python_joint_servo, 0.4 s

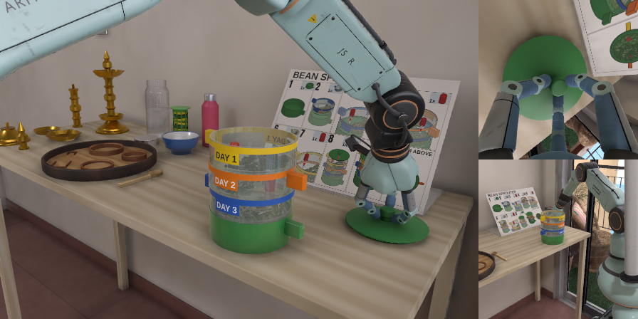R joints 43 52 70 37 33 1, 558 -449 37, 46 -8 -88, 28 -93 23, 26, tips 0 -21 147, 18 10 147, -18 10 147. Torso joints 279. Base. Camera -176 -416 341, 90 33 -30, 35 -94 2
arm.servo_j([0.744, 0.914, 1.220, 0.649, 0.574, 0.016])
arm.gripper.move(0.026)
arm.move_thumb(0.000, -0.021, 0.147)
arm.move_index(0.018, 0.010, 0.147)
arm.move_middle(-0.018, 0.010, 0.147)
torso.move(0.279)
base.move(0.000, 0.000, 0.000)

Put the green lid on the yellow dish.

arm.servo_j([0.745, 0.897, 1.223, 0.639, 0.584, 0.027])
arm.gripper.move(0.009)
arm.move_thumb(0.000, -0.014, 0.144)
arm.move_index(0.009, 0.005, 0.142)
arm.move_middle(-0.008, 0.005, 0.142)
